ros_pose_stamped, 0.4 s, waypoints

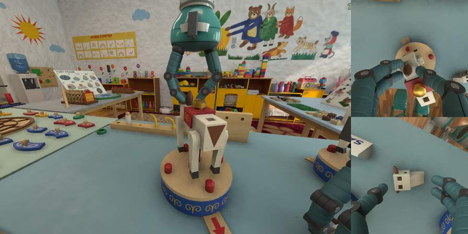R 372 -125 56, 0 0 -100, -59 81 0, 74, tips 0 -46 146, 12 45 147, -12 45 147. L 441 122 192, 1 3 -100, 19 -98 -2, 20, tips 0 19 145, 12 -19 146, -12 -18 146. Base. Head 25 19. Camera 184 39 237, 86 40 -33, 42 -91 0
right_pose: {position: {x: 0.3718, y: -0.1245, z: 0.0560}, orientation: {x: 0.312, y: -0.950, z: 0.001, w: 0.000}}
right_gripper: {position: 0.0740}
right_thumb: {thumb_x: 0.0000, thumb_y: -0.0463, thumb_z: 0.1457}
right_index: {index_x: 0.0115, index_y: 0.0448, index_z: 0.1466}
right_middle: {middle_x: -0.0115, middle_y: 0.0448, middle_z: 0.1466}
left_pose: {position: {x: 0.4406, y: 0.1220, z: 0.1920}, orientation: {x: -0.995, y: -0.097, z: -0.008, w: 0.013}}
left_gripper: {position: 0.0201}
left_thumb: {thumb_x: 0.0000, thumb_y: 0.0190, thumb_z: 0.1453}
left_index: {index_x: 0.0115, index_y: -0.0185, index_z: 0.1463}
left_middle: {middle_x: -0.0115, middle_y: -0.0180, middle_z: 0.1462}
base: {forward: 0.0000, left: 0.0000, turn_left: 0.000}
head: {pan: 0.436, tilt: 0.336}

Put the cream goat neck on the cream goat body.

right_pose: {position: {x: 0.3719, y: -0.1246, z: 0.0564}, orientation: {x: 0.312, y: -0.950, z: 0.003, w: 0.001}}
right_gripper: {position: 0.0748}
right_thumb: {thumb_x: 0.0000, thumb_y: -0.0468, thumb_z: 0.1457}
right_index: {index_x: 0.0115, index_y: 0.0449, index_z: 0.1468}
right_middle: {middle_x: -0.0115, middle_y: 0.0450, middle_z: 0.1469}
left_pose: {position: {x: 0.4405, y: 0.1220, z: 0.2042}, orientation: {x: -0.995, y: -0.097, z: -0.008, w: 0.013}}
left_gripper: {position: 0.0218}
left_thumb: {thumb_x: 0.0000, thumb_y: 0.0200, thumb_z: 0.1453}
left_index: {index_x: 0.0115, index_y: -0.0190, index_z: 0.1463}
left_middle: {middle_x: -0.0115, middle_y: -0.0190, middle_z: 0.1462}
base: {forward: 0.0000, left: -0.0001, turn_left: 0.000}
head: {pan: 0.430, tilt: 0.333}
